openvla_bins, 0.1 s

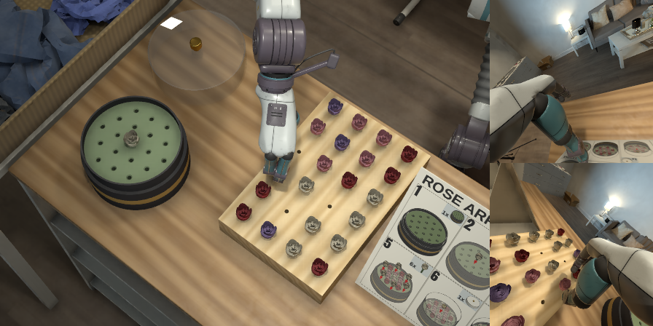R 69 -6 1493, 3 46 89, -15 88 -45, 29, tips 21 24 153, 22 92 155, 9 54 93. L 417 257 1143, 3 45 89, 30 -85 43, 119, tips 21 13 152, 30 -130 154, 6 -130 154. Camera 1441, -3 -45 -89

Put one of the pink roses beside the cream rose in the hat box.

128 131 134 128 128 128 55 128 130 128 128 126 128 128 128 128 128 128 128 128 128 128 255 128 128 128 128 128 128 128 128 128
